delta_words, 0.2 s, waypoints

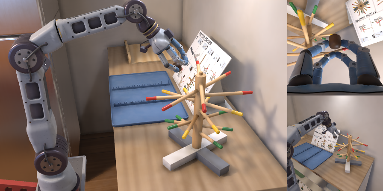R 119 415 992, 63 77 0, 26 -21 94, 26, tips 18 -21 146, 18 21 146, -18 6 146, -18 -4 146. Camera 722, -2 48 88, 100 4 0

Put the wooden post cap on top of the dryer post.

R right 13 up 37 near 49 tipnear 4 ccw 3 tipleft 2 close 15t500514495i500480492m500482490r500518490
